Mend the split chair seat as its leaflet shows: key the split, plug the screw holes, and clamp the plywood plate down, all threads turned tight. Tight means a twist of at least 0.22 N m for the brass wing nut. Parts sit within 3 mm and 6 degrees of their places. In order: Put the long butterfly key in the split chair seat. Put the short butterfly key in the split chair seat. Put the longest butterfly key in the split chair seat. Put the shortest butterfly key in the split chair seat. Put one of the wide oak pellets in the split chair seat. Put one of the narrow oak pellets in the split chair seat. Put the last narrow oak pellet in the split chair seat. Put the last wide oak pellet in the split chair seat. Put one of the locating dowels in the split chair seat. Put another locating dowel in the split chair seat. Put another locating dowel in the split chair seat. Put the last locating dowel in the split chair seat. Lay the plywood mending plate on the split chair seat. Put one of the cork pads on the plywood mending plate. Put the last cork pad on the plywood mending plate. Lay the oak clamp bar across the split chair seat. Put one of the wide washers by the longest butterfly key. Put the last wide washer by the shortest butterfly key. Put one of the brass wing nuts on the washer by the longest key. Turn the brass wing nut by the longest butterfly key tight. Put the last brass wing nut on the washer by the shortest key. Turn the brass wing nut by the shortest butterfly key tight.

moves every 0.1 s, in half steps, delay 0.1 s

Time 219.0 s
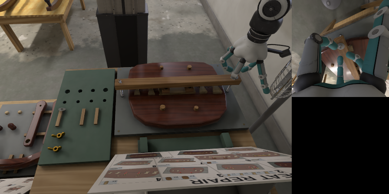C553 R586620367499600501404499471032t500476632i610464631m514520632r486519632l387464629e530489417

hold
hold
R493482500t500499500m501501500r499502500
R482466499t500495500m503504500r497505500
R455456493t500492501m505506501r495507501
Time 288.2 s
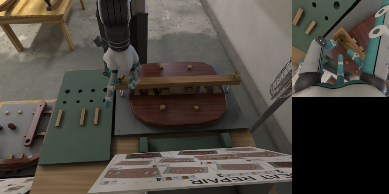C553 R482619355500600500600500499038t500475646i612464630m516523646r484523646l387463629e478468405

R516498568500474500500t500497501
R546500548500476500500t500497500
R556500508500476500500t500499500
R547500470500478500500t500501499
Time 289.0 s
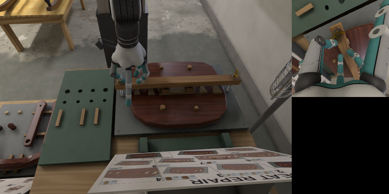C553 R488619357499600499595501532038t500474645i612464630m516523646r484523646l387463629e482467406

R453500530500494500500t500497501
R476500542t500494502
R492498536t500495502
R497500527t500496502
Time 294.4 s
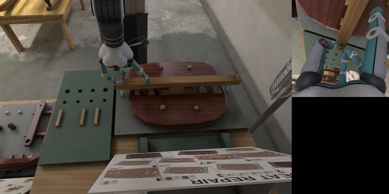C553 R479620360499600501449500414022t500480647i599468640m515513646r504517641l404469641e476466406

Rt500506497r489497503l501500501
R504502499499486498500t500504497i501499499m496501499l499499500
R508502497498460497500t500499498i507497495m499504500r486501504l492497495
R508502497498444497500t500494500i510497492m502508501r484505505l488496491
R506500501499438498500t500493500i509497493m503509501r487508504l486496489
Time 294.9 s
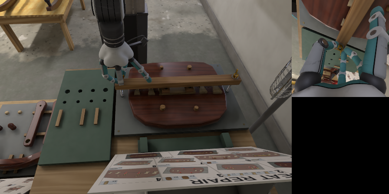C553 R480620359500600500461500408022t500479646i601467639m513514645r499516642l401468640e476467406

R502490503500444500500t500493501m503506501r487507503l490497492
R501480504500458500500i504499496r493503501
R498474504500474500500t500499500i504499496r497500500
R498470504500486500500
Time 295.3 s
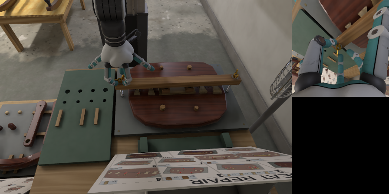C553 R481618359500600500500500400041t500471647i609465633m516522647r483524647l387464629e476465407

R498460504500492500500t500501500i502499498
R499448506
R498436511
R497426520
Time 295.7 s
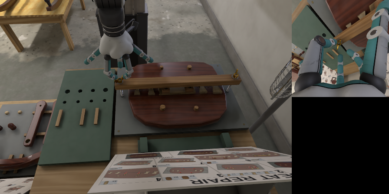C553 R481610360500600500508500400040t500472647i608465634m516522647r483523646l387463629e476460413

R496424528
R496426538
R495438541
R496454538
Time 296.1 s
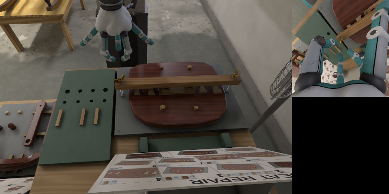C553 R481594365500600499508499400040t500472647i607465634m516522647r483523646l387464629e475450427

R497470530
R497482520
R498490511
hold
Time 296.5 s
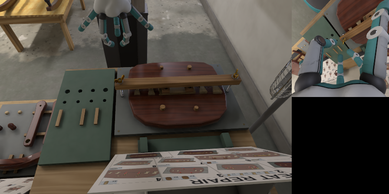C553 R480587372500600499508499400040t500472647i607465634m516522647r483523646l387464629e474446437

hold
hold
R497498502
hold
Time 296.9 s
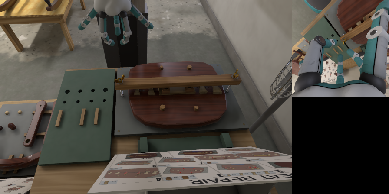C553 R480586372500600500508500400040t500472647i607465634m516522647r483523646l387464629e474445437

hold
hold
hold
hold
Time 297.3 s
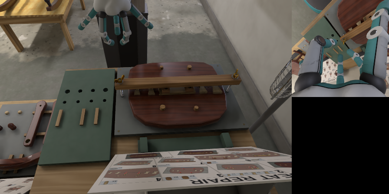C553 R480586372500600500508500400040t500472647i607465634m516522647r483523646l387464629e474445437

hold
hold
hold
hold
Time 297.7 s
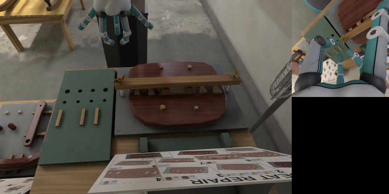C553 R480586372500600500508500400040t500472647i607465634m516522647r483523646l387464629e474445437

done
